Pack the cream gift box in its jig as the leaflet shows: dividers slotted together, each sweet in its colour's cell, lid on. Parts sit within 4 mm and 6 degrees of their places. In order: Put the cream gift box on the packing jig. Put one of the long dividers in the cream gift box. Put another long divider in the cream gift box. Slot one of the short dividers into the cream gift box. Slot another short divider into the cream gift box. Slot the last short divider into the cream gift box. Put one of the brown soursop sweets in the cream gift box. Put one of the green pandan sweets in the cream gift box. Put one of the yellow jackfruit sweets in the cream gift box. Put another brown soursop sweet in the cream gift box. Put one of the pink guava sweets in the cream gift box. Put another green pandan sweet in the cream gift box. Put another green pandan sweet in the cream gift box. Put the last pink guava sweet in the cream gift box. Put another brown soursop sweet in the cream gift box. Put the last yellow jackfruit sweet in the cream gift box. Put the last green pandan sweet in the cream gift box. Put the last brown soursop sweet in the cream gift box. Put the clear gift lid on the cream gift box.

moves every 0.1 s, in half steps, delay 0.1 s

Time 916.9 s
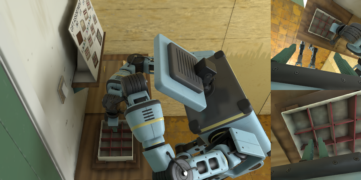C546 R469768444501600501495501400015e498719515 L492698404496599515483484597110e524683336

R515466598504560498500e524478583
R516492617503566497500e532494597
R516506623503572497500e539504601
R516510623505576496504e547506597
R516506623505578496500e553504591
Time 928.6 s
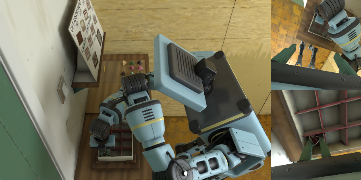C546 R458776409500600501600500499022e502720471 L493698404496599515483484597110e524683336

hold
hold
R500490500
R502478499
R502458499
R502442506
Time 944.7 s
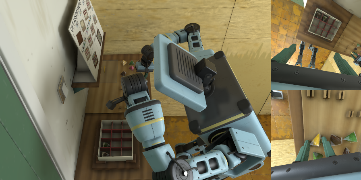C546 R507784549480598495405479477036e587719583 L493698404496599515483484597110e524683336

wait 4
R500500500500500500495
hold
hold
R500488500
R500470500
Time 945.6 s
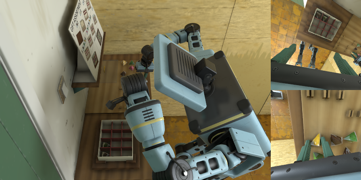C546 R507783549480598495405479478030e587719583 L492698404496599515483484597110e524683336

R500442500
R498422494
R490418470
R481432439501504497500
R470460411502506495500
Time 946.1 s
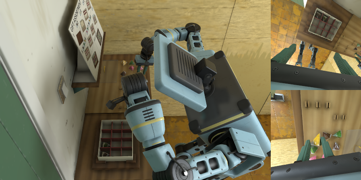C546 R505765542480598496404480479030e582718583 L493698404496599515483484597110e524683336

R462486392501506493500
R459498385500506494500e362506479
R459500385500506496500e362498464
R457498386500506496500
R456498388500506496500
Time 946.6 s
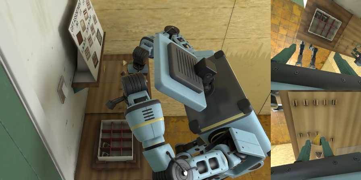C546 R494763512485599498402485485030e545719576 L493698404496599515483484597110e524683336

R453498387500508496500
R454498389500508496500e388494419
R451498388500506494500e398490410
R450498389500506496500
R450500391500508496500
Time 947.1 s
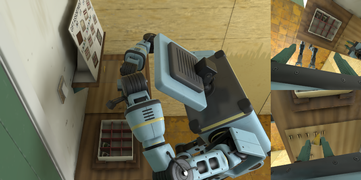C546 R481763482491600500401491491030e515718552 L492698404496599515483484597110e524683336

R449498391500508496500
R444498391498506496500
R442498392498506496500e450492389
R443498394498506496500e460490387
R444500396499506498500e469494383
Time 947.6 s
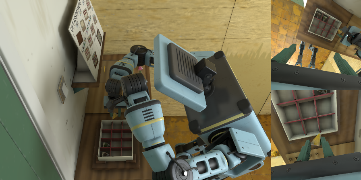C546 R466763452496600500400496498030e500717521 L492698404496599515483484597110e524684336

R448510407499504498500e481498391
R457526423499504498500
R473532455
R489536485
R496520502
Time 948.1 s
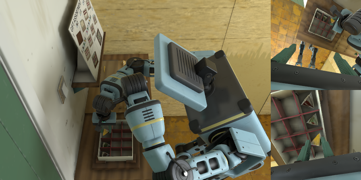C546 R458769435497600500400497501030e497719501 L492698404496599515483484597110e524683336

hold
hold
hold
R498502501
hold
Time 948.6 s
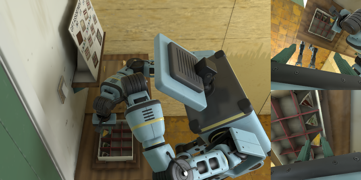C546 R457769436497600500400497501030e497720502 L492698404496599515483484597110e524683336

R500504500
R500506500
R498508501
R496508502
R496508500
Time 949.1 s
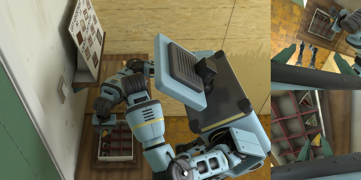C546 R457771436497600500400497501030e497721502 L492698404496599515483484597110e524683336

R497510499
R498514501
R498514501
R498512501
R498514501
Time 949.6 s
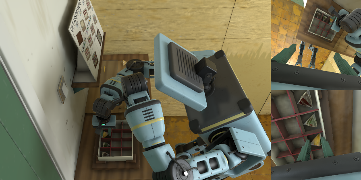C546 R457774436497600500400497501030e497722502 L493698404496599515483484597110e524683336

R500516500
R500514500499500498500
R500512500
R500510500500500500510
R500508500
